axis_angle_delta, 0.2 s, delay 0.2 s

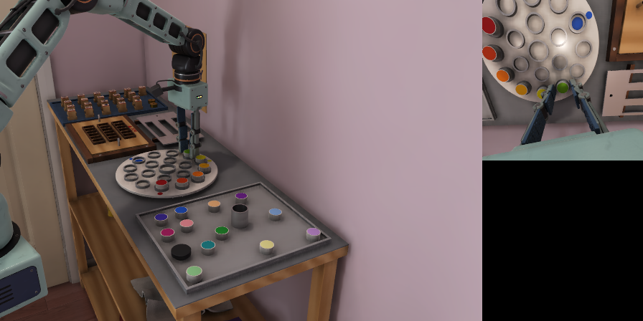R 615 179 43, 0 0 -100, 4 100 0, 36. Camera -102 -724 568, 64 63 -44, 71 -70 3

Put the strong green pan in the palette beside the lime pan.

position: 0.0 -0.1 0.8; gripper: 3.6
